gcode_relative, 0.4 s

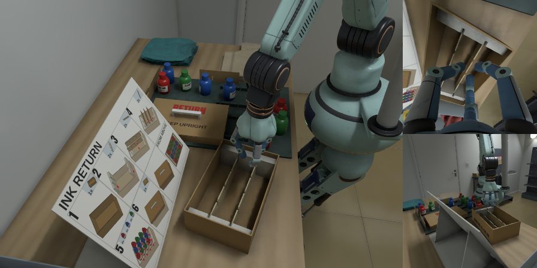R 278 377 128, 3 4 -100, -96 29 -2, 21, tips 0 -18 147, 16 9 147, -16 9 147. Base. Camera 304 931 732, 13 -71 -69, -98 -17 -1

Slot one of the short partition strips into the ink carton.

G91 G1 X28.3 Y-97.9 Z6.0 A-0.3 B0.9 C-14.4 S22.9
